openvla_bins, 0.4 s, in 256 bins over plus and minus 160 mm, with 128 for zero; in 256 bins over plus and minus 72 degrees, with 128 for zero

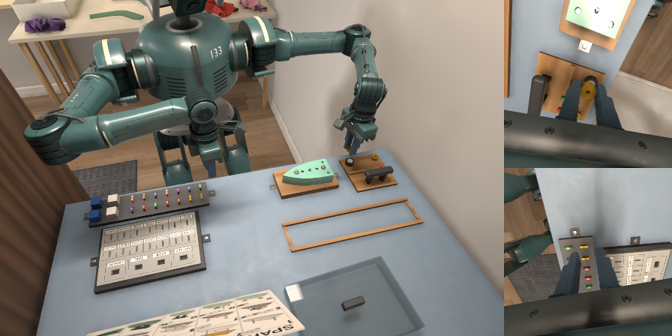R -112 3 793, -1 67 75, 35 70 -62, 23. L 306 -62 916, 1 67 74, -34 -69 64, 21. Base. Camera 743, 0 -67 -74

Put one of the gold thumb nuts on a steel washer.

128 128 128 128 128 128 53 73 151 112 128 135 135 30 128 128 128
